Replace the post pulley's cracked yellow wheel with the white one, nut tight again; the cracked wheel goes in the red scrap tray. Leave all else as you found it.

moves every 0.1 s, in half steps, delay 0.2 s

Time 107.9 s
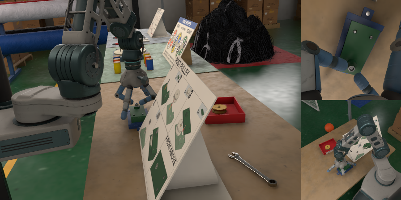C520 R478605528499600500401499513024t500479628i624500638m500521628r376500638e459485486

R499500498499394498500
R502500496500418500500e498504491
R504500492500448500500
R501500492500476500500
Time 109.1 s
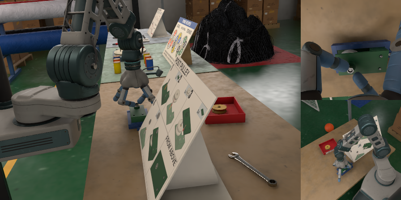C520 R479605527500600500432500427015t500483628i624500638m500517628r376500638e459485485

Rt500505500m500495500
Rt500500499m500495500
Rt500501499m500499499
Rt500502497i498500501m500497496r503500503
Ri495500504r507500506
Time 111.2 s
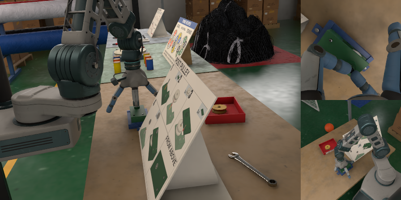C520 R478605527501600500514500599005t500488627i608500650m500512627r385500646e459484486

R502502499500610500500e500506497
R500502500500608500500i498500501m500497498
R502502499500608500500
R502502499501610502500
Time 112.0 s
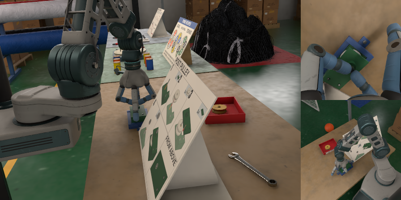C520 R479605527500600500598500482005t500488627i606500651m500512627r385500646e459484486

R500502500500608500500
R499502498500610500500
R499502498502602499500
R499502498500564500500
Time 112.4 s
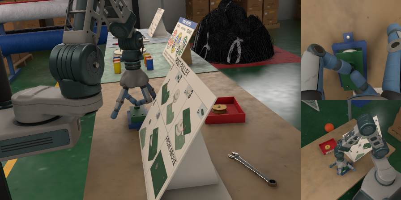C520 R479605527500600500555500416005t500488627i606500651m500512627r385500646e459484486

R499502498500524500500
Rr501500501
Ri499500501
Ri498500501
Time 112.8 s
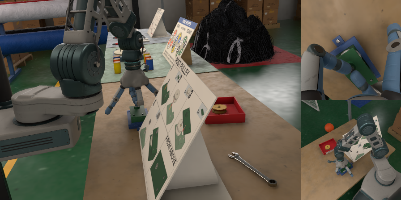C520 R479605527500600500528500404005t500488627i606500652m500512627r386500646e459484486

R500502500500494500500t500501500i499500500m500499500
R498502501500486500500t500499500i501500499m500501500r499500499e498508494
R498502504500474500500t500496500m500504500
R498502507500460500500t500494500m500506500
R499502508500432500500t500491501i509500494m500510501r495500496
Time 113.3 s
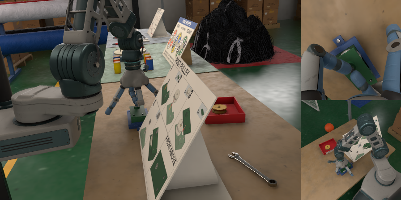C520 R479605527500600500534500406006t500488627i605500652m500513626r386500647e459485486

R499500506501404502500i511500492m500509501r493500495
R500500500501390502500i512500492m500508501
R500500500500390500500t500499500i509500494m500502501r494500495
R500500500500390500500i506500495m500499501
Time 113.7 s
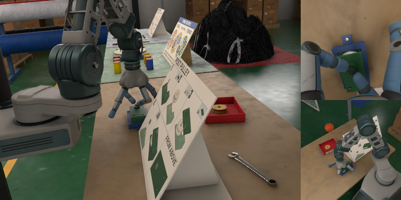C520 R478606528500600500579500438024t500479628i613500646m500522627r382500643e459485486

R500500500500388500500i506500495m500497500r497500497
R502500499500388500500r498500498
R500500500500390500500
R500500500500390500500
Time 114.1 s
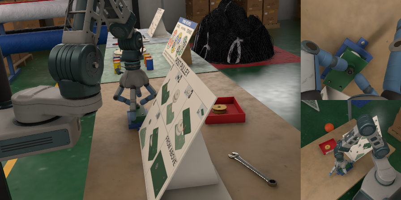C520 R478606528500600500599500515025t500479627i622500640m500522628r377500639e459485487

R500500500500388500500
R500500500500388500500
R500500500500390500500
R500500500500390500500e498504494
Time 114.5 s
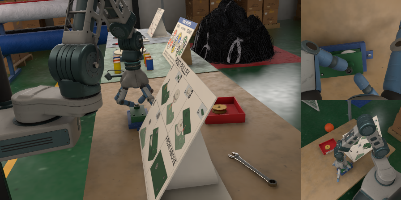C520 R478606528500600500556500583024t500479627i624500638m500521627r376500638e459484487

R500500500500390500500
R500500500500390500500
R500500503502388499500
R498500501502388499500
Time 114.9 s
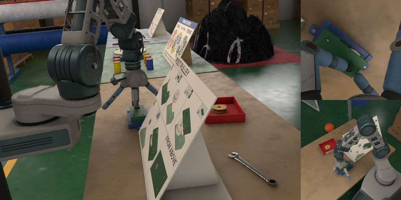C520 R478606528499600500479500598024t500479627i624500638m500521627r376500638e459485486

R499500498499390498500
R500500500499390498500
R500500500500390500500
R502500499500390500500
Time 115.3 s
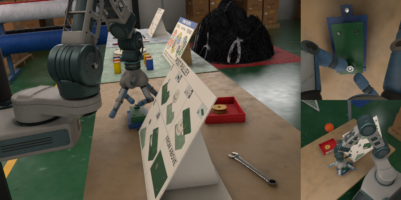C520 R478606528500600500414500551024t500479627i624500638m500521627r376500638e459485487

R502500499500390500500
R500500500500388500500
R499500498500394500500
R501500494502420499500
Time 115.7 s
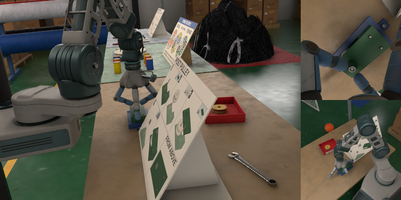C520 R478606528500600500404499473024t500479627i624500638m500521627r376500638e459485487

R502500493502448499500e497504485
R502498493500476500500
hold
R501500502500500500500
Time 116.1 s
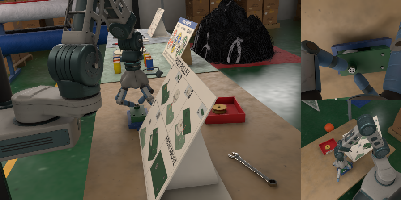C520 R479606527500600500431500428024t500479627i624500638m500521627r376500638e459485485

hold
Rt500505500m500495500
hold
Rt500505500m500495500
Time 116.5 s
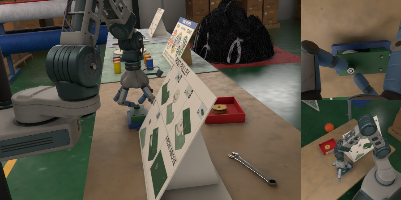C520 R479606527500600500431500427024t500479627i624500638m500521627r376500638e459485485

Rt500505500m500495500
Rt500505500m500495500
Rt500505500m500495500
Rt500501500m500495500
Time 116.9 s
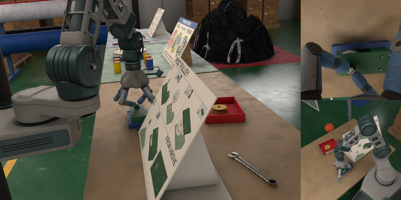C520 R479606527500600500431500427011t500485628i624500638m500515627r376500638e459485485

Rt500501499m500499499
Rt500502497i498500502m500497496r503500502
R500502500i495500504r505500504
R500502500500506500500t500503498i494500506m500497497r507500506
R500502500500544500500t500502500i494500505m500498499r507500505
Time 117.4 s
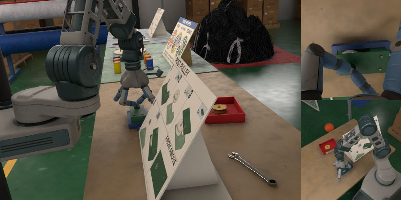C520 R479605527500600500431500427005t500488626i622500640m500512626r379500640e459485485

R500502500500586500500i493500505r507500505
R499502498500606500500i495500504r507500505
R499502498500610500500i495500503r505500504
R500502500500612500500i495500504r504500503
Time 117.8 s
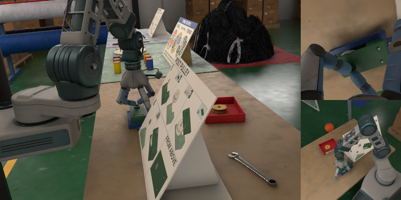C520 R479605527500600500405500470005t500488627i615500646m500513627r386500646e459485485

R500502500498612501500i497500502r504500503
R500502500498612501500i496500502m500497498
R500502500500610500500i500500499
R500502500500610500500i499500500
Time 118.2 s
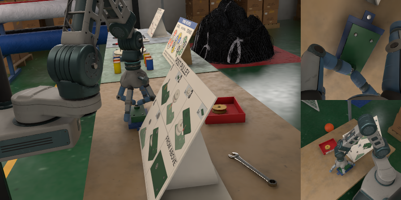C520 R479605527500600500412500548005t500488627i610500649m500513627r391500650e459485485

R500502500500610500500i498500501
R500502500500612500500e499506496
R500502500500612500500
R500502500501610502500
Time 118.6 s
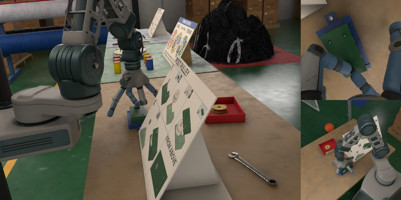C520 R479605527500600500474500597005t500488627i608500650m500513627r392500650e459485485

R502504499501610502500
R502504499500610500500
R502502499500610500500
R502502499500610500500
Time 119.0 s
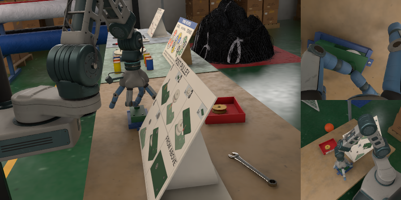C520 R478605527500600500552500586005t500489627i608500650m500513627r392500650e459485485

R502504499500610500500
R502504499501610502500
R502502499501610502500
R502502499500610500500
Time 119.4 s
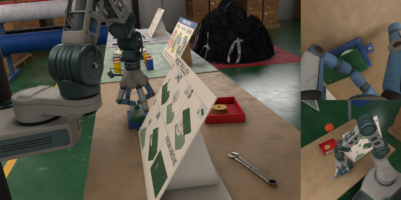C520 R478606527500600500598500522005t500488627i608500650m500513627r392500650e459484486

R502504499500610500500
R500504497500610500500e499502496
R500502497500610500500
R500504497500610500500
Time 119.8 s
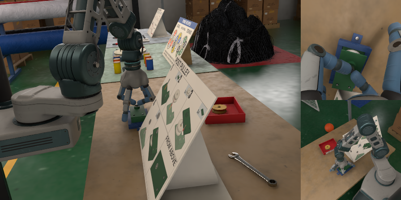C520 R479606527500600500583500445005t500488627i608500650m500513627r392500650e459484486

R500504497500604500500
R499504498500566500500
hold
hold
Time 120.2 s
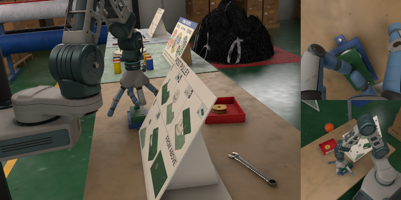C520 R479606527500600500530500405005t500488627i608500650m500512626r392500650e459484486

R499502498500500500500
hold
hold
R500500500500500500500
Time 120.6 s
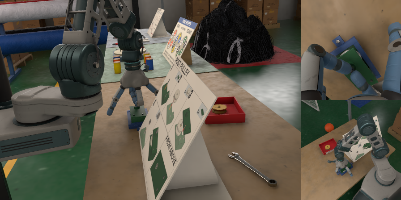C520 R479606527500600500528500404005t500488627i608500650m500513627r392500650e459484486

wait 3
R500502500500494500500
R500504500500486500500t500500499m500499499
R498504504500476500500t500499500m500501500
R498504507500462500500t500497500m500503500
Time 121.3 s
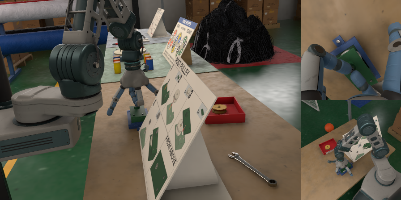C520 R479606527500600500532500405005t500489627i608500650m500513627r392500650e459484486

R498502507500432500500t500495501m500505501
R499502506500404500500t500490501i507500496m500509502r493500496
R500502503500390500500t500493501i510500493m500509502r489500492
R500502500500388500500i512500492m500509501r488500491
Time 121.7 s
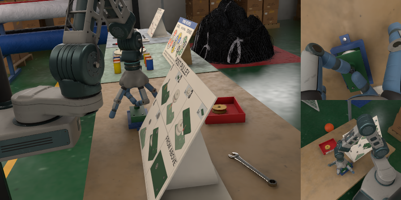C520 R478606528500600500571500430015t500483627i609500650m500517627r391500650e459484487

R500500500500388500500t500499500i510500492m500502500
R500498500500388500500i507500494m500499500r494500495
R500500500500388500500i504500496m500497500r496500496
R500500500500390500500
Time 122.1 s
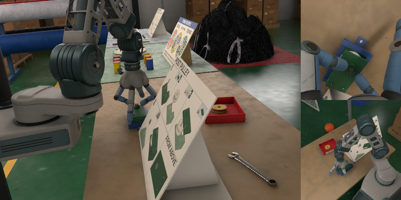C520 R478606528500600501600500505025t500479628i621500641m500523628r379500641e459484487

R500500500500390500500r498500498
R500500500499390498500i501500499e498506497
R500500500499390498500
R500500500500388500500
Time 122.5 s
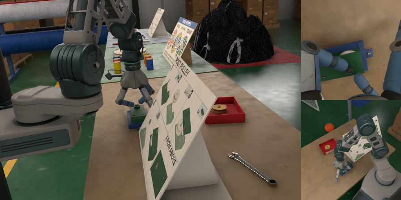C520 R478606528500600500565500576023t500479628i623500639m500521628r377500639e459485487

R501500502500388500500
R500500500500390500500
R499500498499390498500
R500500500499390498500
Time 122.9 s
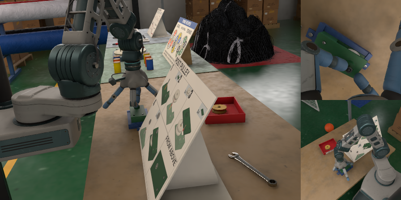C520 R478606528500600500489500599023t500479628i624500639m500521628r376500639e459485487

R500500500500390500500
R500500500500388500500
R500500500500388500500
R500500500500390500500
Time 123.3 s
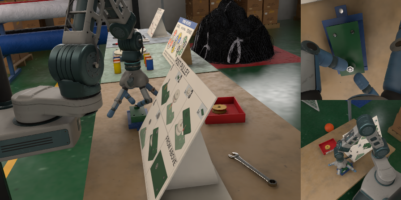C520 R478606528500600500420500560023t500479628i624500639m500521628r376500639e459485487

R500500500500390500500
R500498500500390500500e497502492
R500498500502390499500
R500500497502394499500
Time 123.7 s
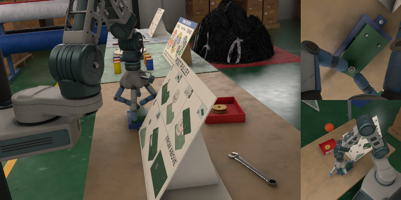C520 R478606528499600500402499483023t500479628i624500639m500521628r376500639e459485487

R502502496500418500500
R502500493499448498500
R501500492500476500500
hold
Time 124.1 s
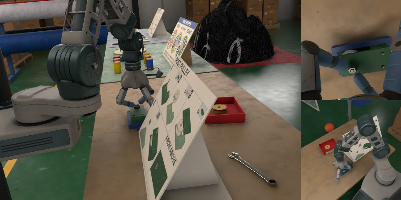C520 R479606527500600500429500430023t500479628i624500639m500521628r376500639e459485486

R500500500500500500500
hold
Rt500505500m500495500
hold
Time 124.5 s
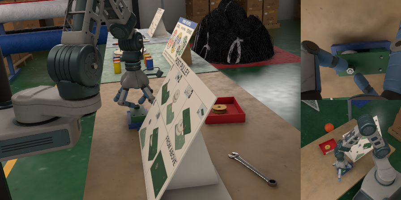C520 R479606527500600500431500427023t500479628i624500639m500521628r376500639e459485486

Rt500505500m500495500
Rt500505500m500495500
Rt500505500m500495500
Rt500505500m500495500
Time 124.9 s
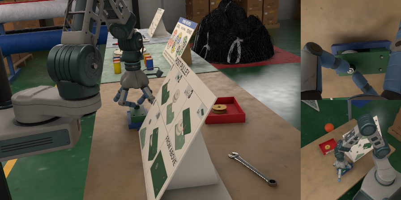C520 R479606527500600500431500427012t500485628i624500639m500516628r376500639e459485486

Rt500499500m500495500
Rt500501498m500499498
Rt500502497i497500502m500497496r503500502
Ri495500504r505500504
R500502500500508500500t500503499i493500506r507500506
R500502500500544500500i493500505m500498499r507500505
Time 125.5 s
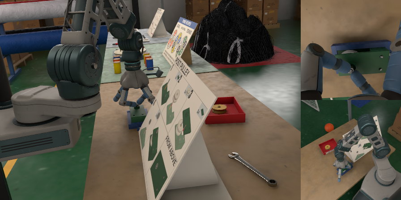C520 R479606527500600500431500427006t500487627i622500640m500512627r378500640e459485485

R500502500500584500500i493500505r507500505
R499502498500606500500i493500505r507500505
R499502498500612500500
R500502500500612500500i495500503r505500503
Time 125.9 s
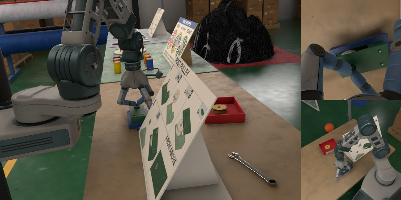C520 R479606527500600500408500460005t500488627i614500646m500513627r386500646e459485486

R500502500500610500500i496500503r504500503e500502500
R500502500500610500500
R500502500500612500500
R500504500500612503500
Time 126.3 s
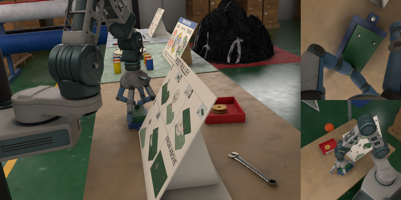C520 R479606527501600500408500539005t500488627i609500650m500513627r391500650e459485486

R502504499501610502500
R502502499500610500500e500506497
R502502499500610500500
R502502499500610500500
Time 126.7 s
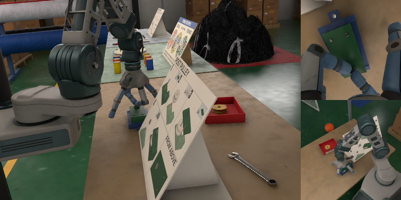C520 R478606527500600500465500593005t500488627i608500651m500513627r392500651e459485486

R502504499500610500500
R502504499501610502500
R502502499501610502500
R502502499500610500500
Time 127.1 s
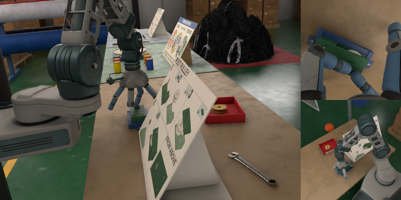C520 R478606527501600500543500590005t500488627i608500651m500513627r392500651e459484486

R502504499500610500500
R502504499501610502500
R502504499501610502500
R502504499500612500500
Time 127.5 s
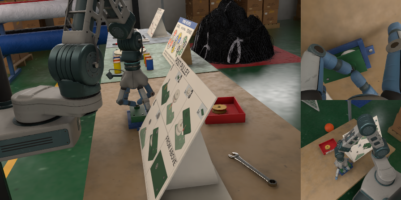C520 R478606527500600500595500532005t500488627i608500651m500513627r392500651e459484486

R502504499500612500500e499504496
R500504497500610500500
R500502497500610500500
R502504499500610500500
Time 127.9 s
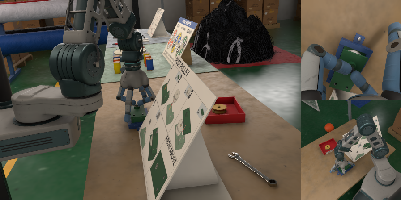C520 R479606527500600500588500453005t500488627i608500651m500513627r392500651e459485486

R502504499500602500500
R500504497500566500500
hold
hold
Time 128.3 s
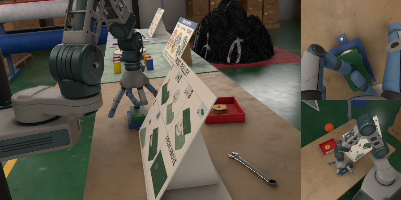C520 R479606527500600500533500406005t500488627i608500651m500513627r392500651e459484487

hold
R500500500500500500500
hold
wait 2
R500502500500494500500t500501500m500498499
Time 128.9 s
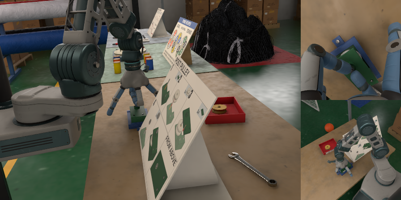C520 R479606527500600500528500404005t500488627i608500651m500513627r392500651e459484487

R500504500500486500500t500501500m500499500
R498504504500476500500t500498500m500502500
R498504507500462500500t500496500m500504500
R498504507501432502500t500490500i503500498m500509500r497500498
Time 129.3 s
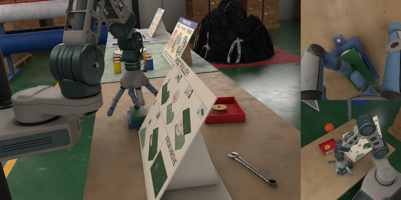C520 R479606527500600500537500407005t500488627i608500651m500513627r392500651e459484487

R499502506501404502500i509500493m500510501r491500493
R501500502500390500500i512500491m500509502r488500491
R500500500500388500500t500498501i512500491m500503501r488500491
R500500500500388500500m500499501r492500493
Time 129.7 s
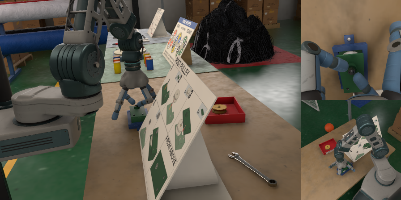C520 R478606528500600500584500446024t500479627i615500646m500522627r386500646e460484487

R500500500500390500500i505500496m500498500r495500496
R500500500500390500500r497500498
R500500500500390500500i502500498
R500500500500390500500
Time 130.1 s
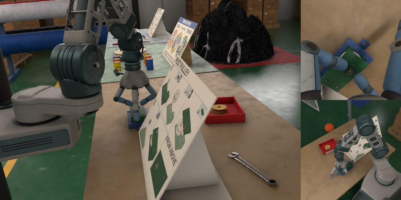C520 R478606528500600500597500525024t500478628i623500639m500522627r377500639e460484487

R500500500500388500500
R500498500500388500500e498502494
R500498500500390500500
R500500500500390500500
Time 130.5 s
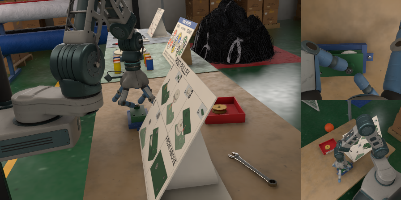C520 R478606528500600500548500588024t500478628i624500638m500522627r377500639e460485487

R500500500500388500500
R500500500500388500500
R500500500500390500500
R500500500500390497500
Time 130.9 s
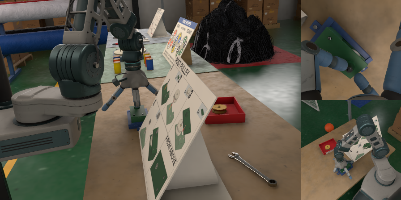C520 R478606528499600500469500595024t500478628i624500638m500522627r376500639e460485487

R500500500500390497500
R500498500500390500500
R500500500500390500500
R500500500500388500500e498504494
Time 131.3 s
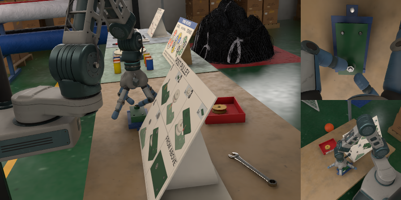C520 R478606528500600500410500543024t500478628i624500638m500522627r376500639e459485487

R500500500500388500500
R500500500500390500500
R500500500500394500500
R501500494500420500500
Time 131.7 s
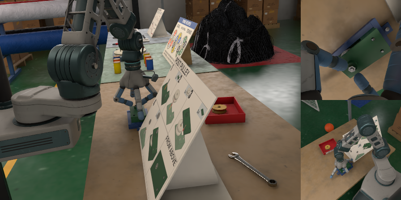C520 R478606528499600500407499463024t500478628i624500638m500522627r376500639e459485487

R503498490502450499500
R502500493502476499500
hold
hold
